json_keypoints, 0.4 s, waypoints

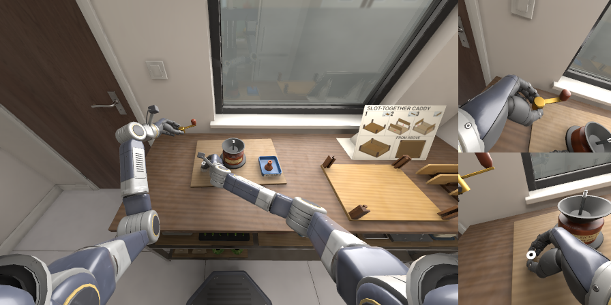R 618 126 58, 31 65 -70, 90 -44 0, 16, tips 15 31 124, 24 61 125, 6 61 125, -10 41 57, -21 41 52. L 692 231 219, 36 -68 -64, -88 -47 0, 20, tips 15 -28 124, 21 -64 126, 5 -62 125, -12 -57 122, -28 -59 109. Base. Head 0 46. Camera 116 1 666, 69 0 -72, 0 -100 0
{"right": {"points": [580.1, 48.1, 141.3, 601.6, 133.6, 57.9, 633.6, 118.0, 57.8], "thumb": [14.8, 30.6, 124.0], "index": [23.6, 61.1, 125.0], "middle": [5.6, 61.3, 124.9], "ring": [-9.7, 41.3, 57.2], "little": [-21.5, 40.6, 52.3]}, "left": {"points": [649.7, 312.6, 295.7, 674.7, 221.9, 218.6, 710.0, 240.5, 218.5], "thumb": [15.4, -28.3, 124.3], "index": [21.4, -64.0, 126.0], "middle": [4.6, -62.3, 125.2], "ring": [-12.2, -57.3, 122.0], "little": [-27.5, -58.9, 109.4]}, "base": [0.0, 0.0, 0.000], "head": [-0.001, 0.801]}

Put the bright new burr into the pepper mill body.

{"right": {"points": [581.0, 43.4, 193.0, 609.8, 125.3, 109.5, 628.2, 116.1, 109.4], "thumb": [16.0, 42.6, 120.7], "index": [22.6, 54.5, 123.2], "middle": [6.2, 55.6, 122.0], "ring": [-9.8, 42.3, 56.2], "little": [-21.5, 41.6, 51.3]}, "left": {"points": [649.4, 312.7, 296.0, 681.0, 225.3, 219.0, 703.3, 237.0, 219.0], "thumb": [18.7, -50.4, 117.2], "index": [20.3, -47.8, 120.4], "middle": [4.8, -56.4, 123.2], "ring": [-12.2, -57.8, 121.9], "little": [-27.5, -58.8, 109.4]}, "head": [-0.002, 0.801]}
